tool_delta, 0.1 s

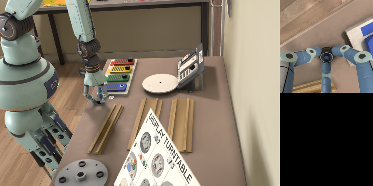R -259 784 1234, 0 100 0, 92 0 38, 23, tips 0 -19 146, 17 10 146, -17 10 146. Base. Camera 803, -5 53 85, 100 10 0

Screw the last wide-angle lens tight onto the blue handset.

R500500500500500500485t500505498i492495496m507496497 B500500500
